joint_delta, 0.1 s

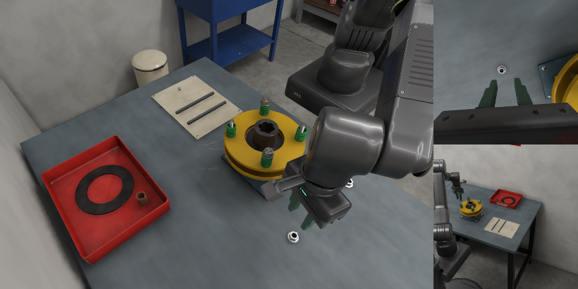R joints -31 46 76 0 59 46, 571 227 91, -1 -1 -100, -27 -96 1, 32. Torso joints 493. Base. Camera 843 299 581, -41 -49 -77, -76 65 -1

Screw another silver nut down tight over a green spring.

R495539498501459390500 B500500500
